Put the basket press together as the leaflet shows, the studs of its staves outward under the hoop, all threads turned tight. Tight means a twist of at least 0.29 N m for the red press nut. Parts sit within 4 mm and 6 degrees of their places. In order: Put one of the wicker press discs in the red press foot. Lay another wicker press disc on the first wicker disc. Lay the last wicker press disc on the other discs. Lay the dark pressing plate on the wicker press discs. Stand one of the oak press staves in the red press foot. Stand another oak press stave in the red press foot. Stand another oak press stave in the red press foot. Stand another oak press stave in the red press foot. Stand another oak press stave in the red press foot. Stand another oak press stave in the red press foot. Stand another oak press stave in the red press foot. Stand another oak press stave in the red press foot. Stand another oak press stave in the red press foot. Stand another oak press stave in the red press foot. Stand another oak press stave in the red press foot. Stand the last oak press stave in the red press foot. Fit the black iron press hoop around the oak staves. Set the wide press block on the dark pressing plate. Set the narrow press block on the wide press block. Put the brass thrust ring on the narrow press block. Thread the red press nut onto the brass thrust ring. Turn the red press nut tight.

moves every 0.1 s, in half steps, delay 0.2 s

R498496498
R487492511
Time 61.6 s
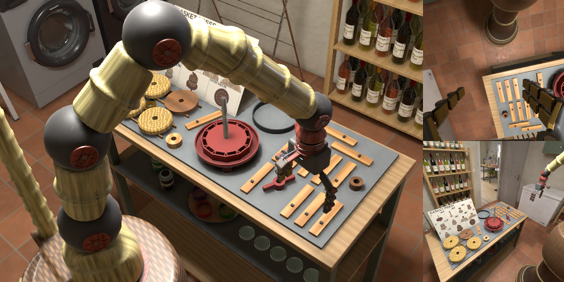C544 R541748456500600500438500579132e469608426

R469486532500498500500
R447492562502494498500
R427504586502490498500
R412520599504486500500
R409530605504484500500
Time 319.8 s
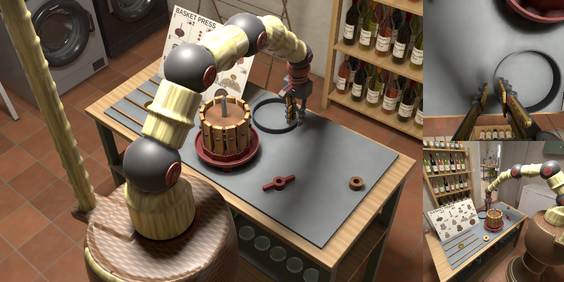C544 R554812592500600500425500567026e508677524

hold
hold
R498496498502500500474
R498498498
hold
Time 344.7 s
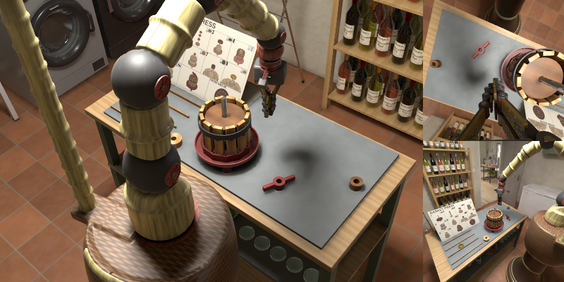C544 R527764555500600500405500530000e485624491

R430478472502452494500
R420494469505432492500
R424500472505422492500
R434502475505418492500
R443500479505418492500
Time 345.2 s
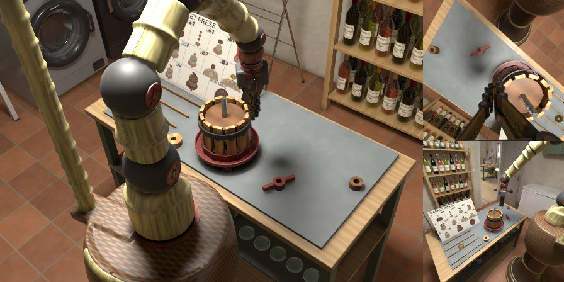C544 R511762549504600503401505486000e474617483

R448500478505416492500
R446496478505418492500
R440496475505418492500
R430496472504422494500
R428502470502430494500
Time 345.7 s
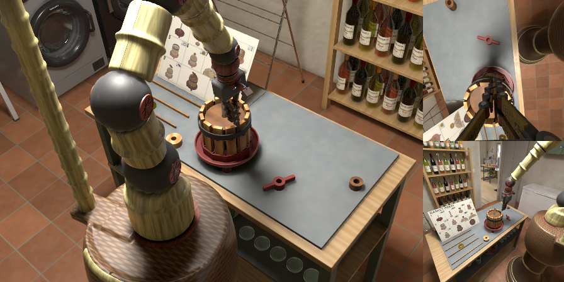C544 R496762544507599512436514425000e465613474

R440516475502450496500
R457530482502470498500
R479530490500486500500
R492520495
hold
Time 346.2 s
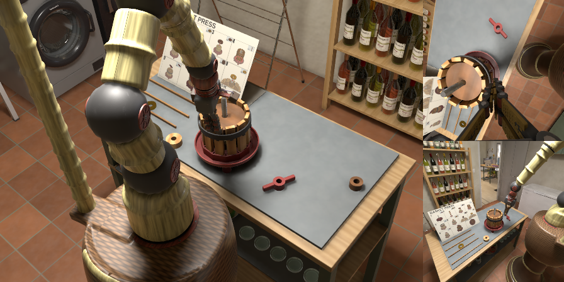C544 R483767539506599516470517406000e461614471

hold
hold
hold
R502498498
hold
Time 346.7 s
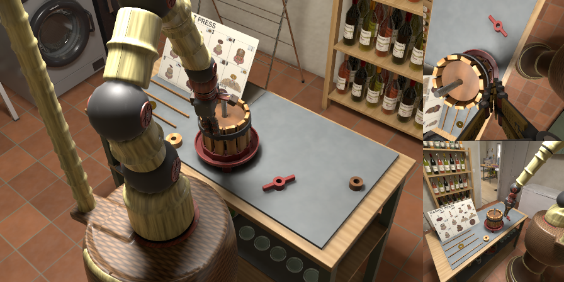C544 R483768539505599516470517406000e461614472

hold
R502498498
hold
R502496498
R502496498
hold
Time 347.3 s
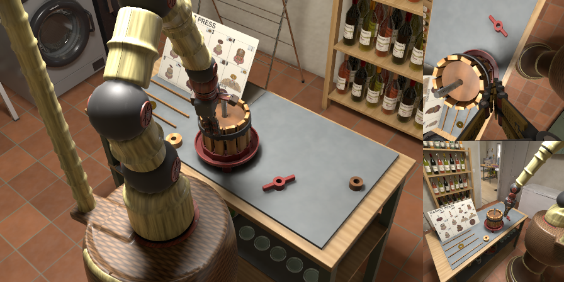C544 R483769539505599516470517406000e462614472

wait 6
R500496496
R498496494
hold
R500496496
hold
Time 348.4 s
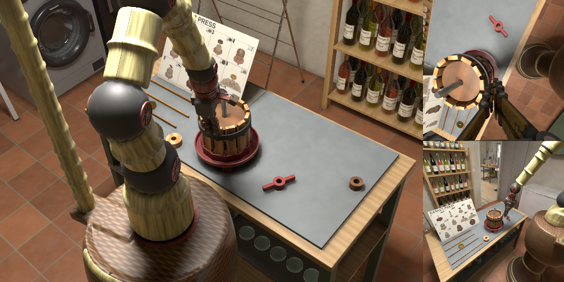C544 R483769539505599516470517406000e461614472

hold
R502516496502500500500
R502534496
R500544496502500502500
R502536502
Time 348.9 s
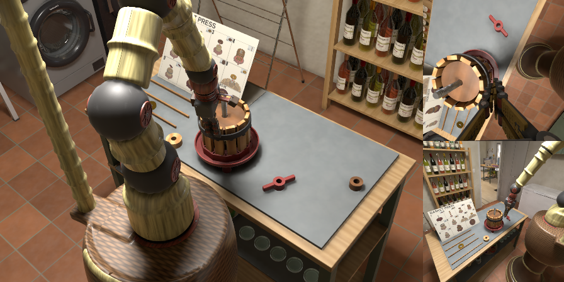C544 R483772539505598516470517406000e462616474

R503520506
R505506510
R505498510
R505496510
R503496508
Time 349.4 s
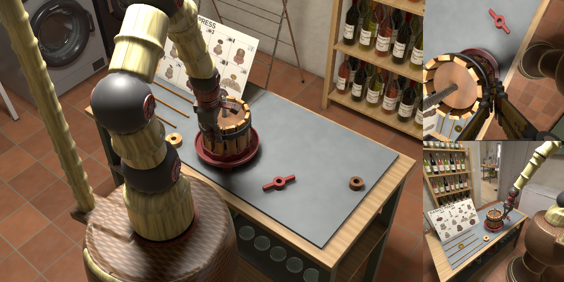C544 R484777541505598517470517406000e464619479

hold
hold
R504498500
hold
hold
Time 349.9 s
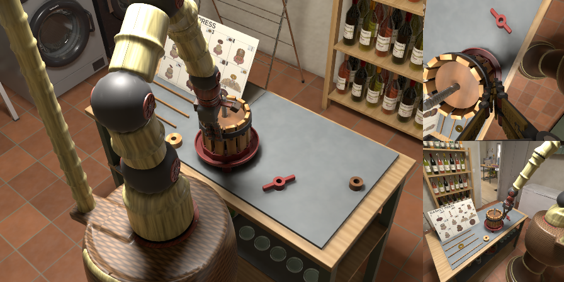C544 R484777542504599517470517406000e465619480

hold
R499476492
R494454479500500500500
R489436463494500502500
R486436451486500503500
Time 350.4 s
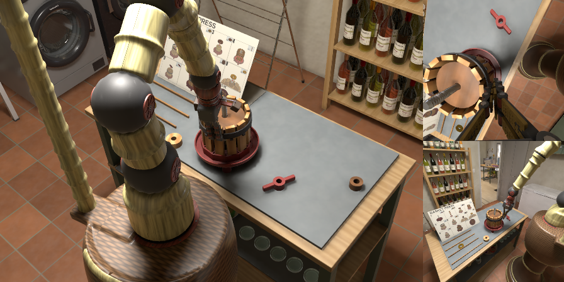C544 R484774541504598517470517406000e463617476

R486452451477500506500
R489476457475500508500
R494492469481500507500
R497496482
hold
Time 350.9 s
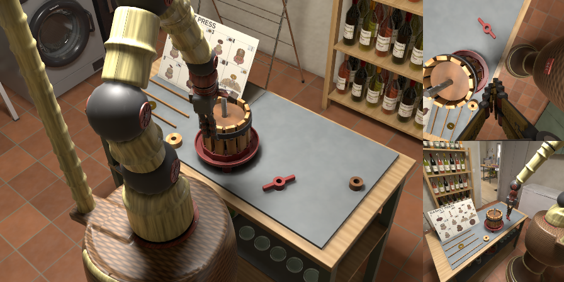C544 R481764531500600502470502405000e461611470

hold
hold
hold
hold
hold
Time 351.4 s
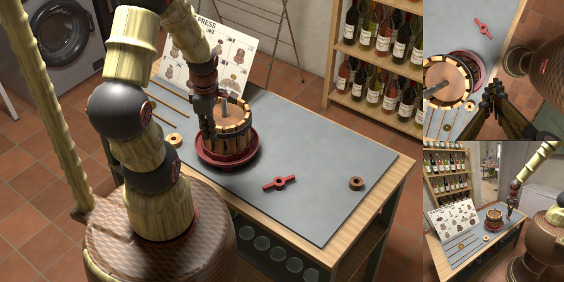C544 R480764530500600501470501405000e461611470

R500498496
hold
hold
hold
R478490504500502500540
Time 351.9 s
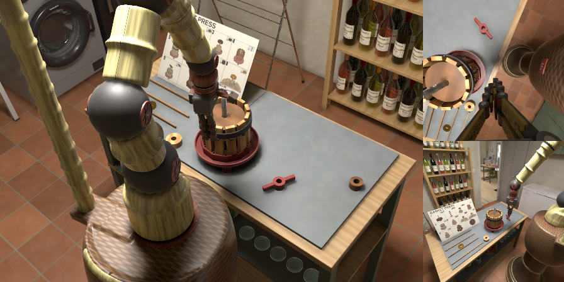C544 R480764530500600501470501405000e461611470

R451490514500506500540
R421510530500516500540
R404540544500526500540
R405564560500538500540
R416574575502550500540
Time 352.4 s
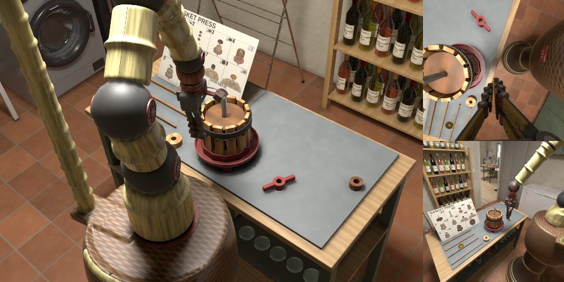C544 R466767535501600500460501408009e457613475

R433580587502560502540
R448580594502566502540
R464580601502568502540
R471580604504564502500
R478578599504554502500
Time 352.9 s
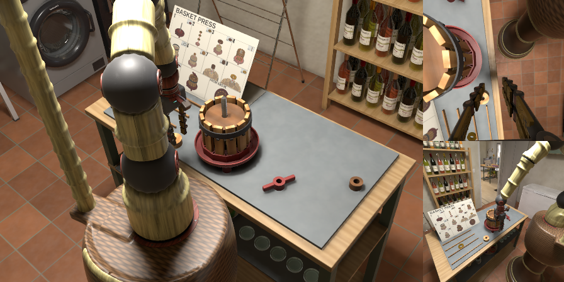C544 R450787558501600499421500439053e451629503

R481574589504544500500
R485566567504528500500
R488554543504514500500
R494534522
R499516508
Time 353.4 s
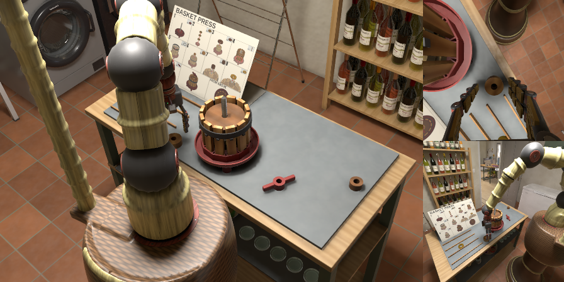C544 R445805578501600499405500468075e448648521

R502504500
hold
R500498498
hold
hold
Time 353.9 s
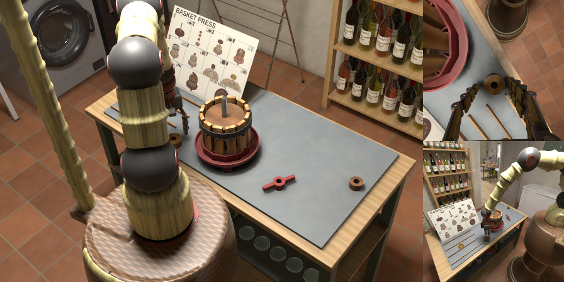C544 R444808579501600500405501468075e448650523

hold
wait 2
R500512498500502502500
R498528498
R498532498
R500520500502500500473
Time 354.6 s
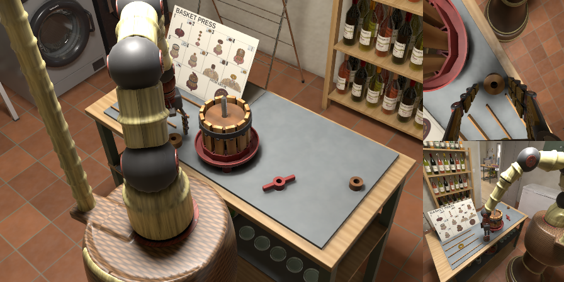C544 R444810580500600500405500469075e448653524

R500508498
hold
R500496496
hold
hold
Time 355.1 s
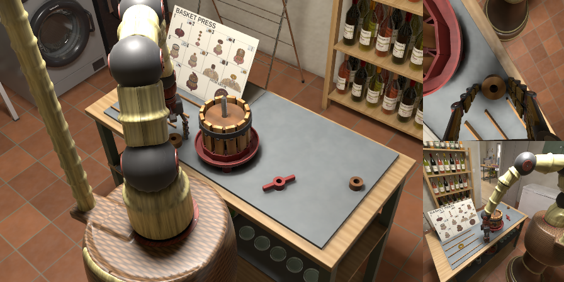C544 R444814580500600500405500469075e448655525

hold
hold
hold
hold
R500468498
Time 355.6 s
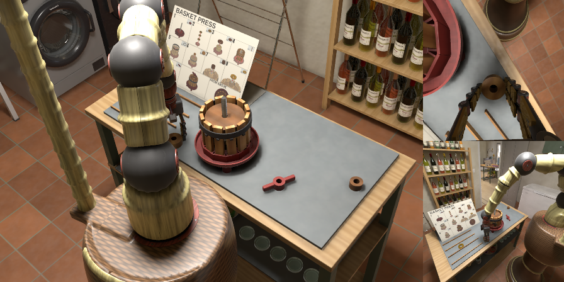C544 R444814580500600500405500469056e448655525

R502434498500500500490
R512394499
R523376494
R535364493
R541364491
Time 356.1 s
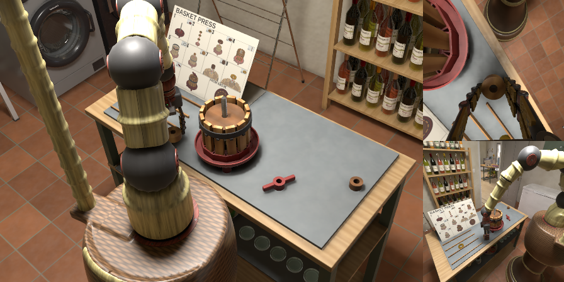C544 R445800580500600501405500469056e449642518

R551368488
R557372485
R570378478
R581384472
R595400466
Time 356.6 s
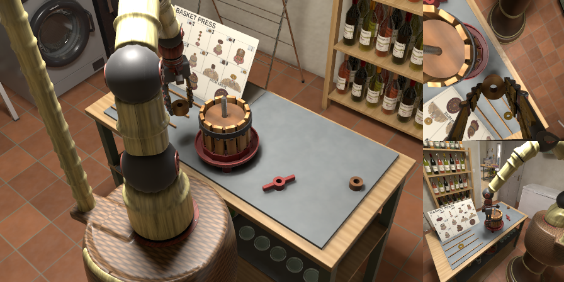C544 R457768577499600501405500469056e456622500

R605416462
R610440461
R605460462
R583488469
R556510478
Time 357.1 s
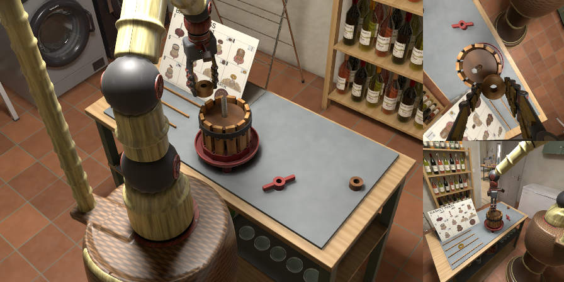C544 R482747569499600501405499469056e464613487

R527518486
R510514495
R502506496
hold
hold
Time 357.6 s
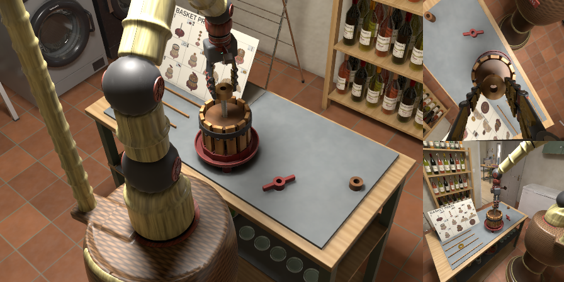C544 R492750566500600500405500469056e467614488

hold
hold
hold
hold
hold
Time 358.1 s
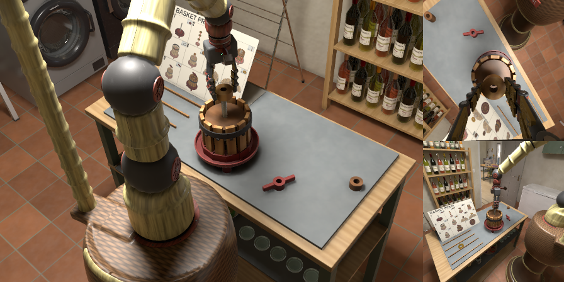C544 R492750566500600500405500469056e467614488

R500498498
R498502498
R498508498
R498510498
R500508498
R500508498
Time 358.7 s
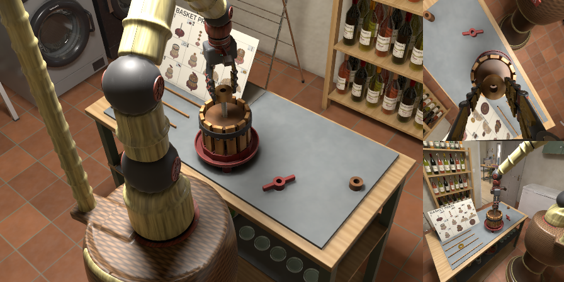C544 R491752566500600500405500469056e467615489

R502508496
R500506496
R500502496
hold
hold
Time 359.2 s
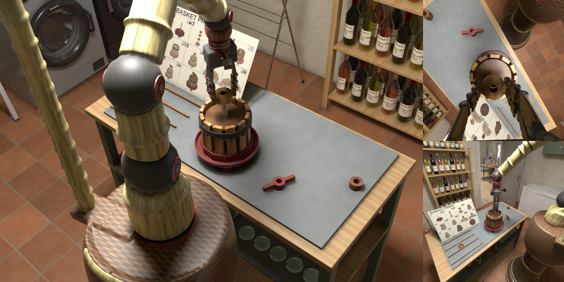C544 R491754566500600500405500469056e467616490

hold
R502520496
R502544496
R500560496
R500556498
R500548496
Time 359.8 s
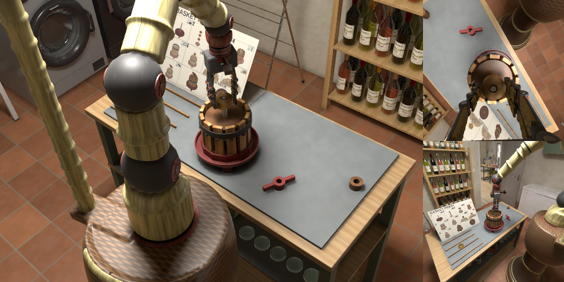C544 R491762566500600500405500469056e469619494

R500540496
R500526494
R500512496500500500513
hold
R500498498
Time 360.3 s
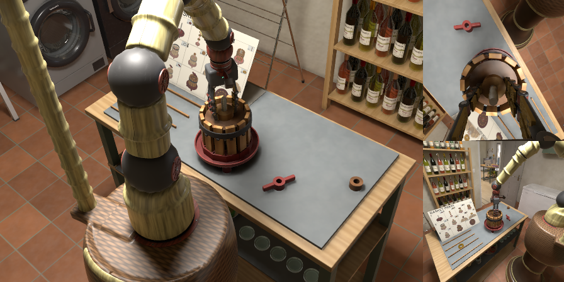C544 R491771566500600500405500469056e470624499

hold
hold
hold
hold
hold
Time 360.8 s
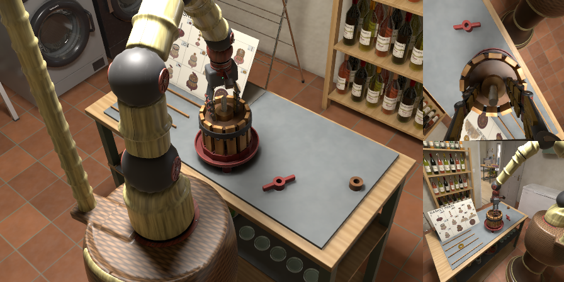C544 R491772566500600500405500469069e470624499

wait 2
R500466496502500500491
R503438490502502500500
R520428457502512500500
R541446415498524500500
R570474399498536500500
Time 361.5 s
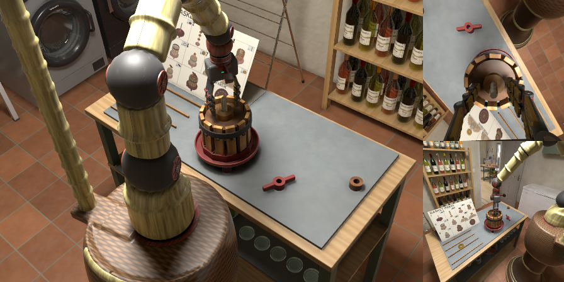C544 R492763563500600501404500472069e469619492

R594500405498544500500
R611524421498548500500
R618534435498550500500
R623540448498552500500
R624544454498552498500
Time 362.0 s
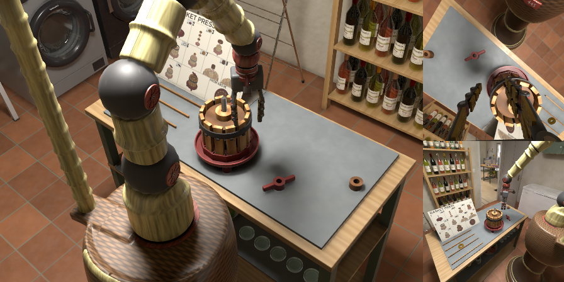C544 R516763542499600501400499508060e478617483

R626548458498550498500
R625550462498548498500
R627554468498548498500
R625558470498546496500
R623560470500542496500
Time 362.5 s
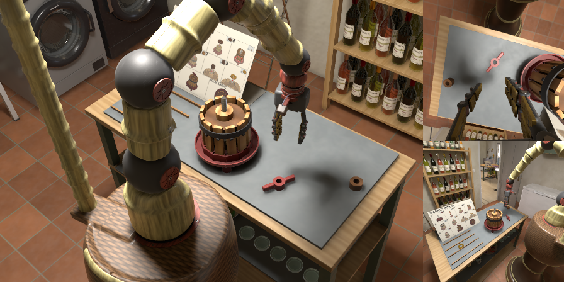C544 R547776533498600500413498550060e498627486

R621562470500540496500
R619566468500538496500
R613570467498534498500
R603570464500528498500
R591568467500524496500
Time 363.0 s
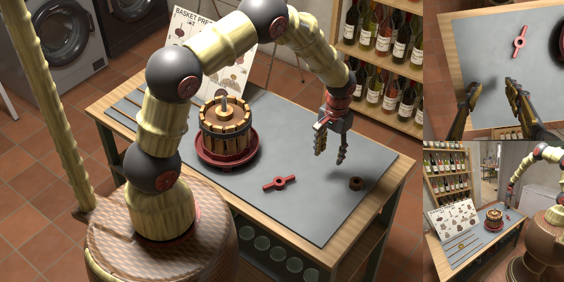C544 R578792526498600500435499576060e520645487

R567560471500516496500
R542550479500508496500
R521532488
R509518493
R500506498
